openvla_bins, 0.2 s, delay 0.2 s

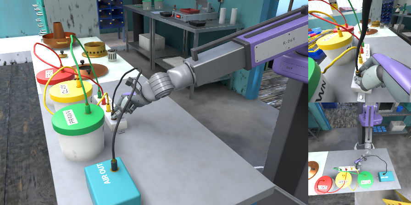R -145 49 909, -63 77 13, -27 -37 89, 0, tips 17 42 121, 17 65 123, 7 32 70, -8 29 64, -18 31 56. Base. Camera 521, 0 -88 -47

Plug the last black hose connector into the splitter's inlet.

128 129 128 128 128 128 0 128 128 128 128 128 128 128 128 128 128 128 128 128 128 128 128 128 128
